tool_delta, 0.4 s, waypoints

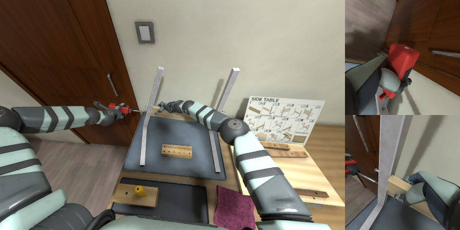R -104 535 512, -73 67 -12, -10 6 99, 11, tips 10 28 104, 18 49 105, 0 53 106, -10 53 102. L -304 496 523, 27 3 96, 34 -94 -7, 11, tips 15 -25 101, 18 -51 104, 4 -47 102, -10 -54 100. Base. Head 6 48. Camera 701, 0 74 67, 100 0 0

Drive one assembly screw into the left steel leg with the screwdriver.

R505496506505500501489t515548463i498474485m504479488r501492497 L491504504495500501489t505461478i497532484m500505497r500503500 B500500500
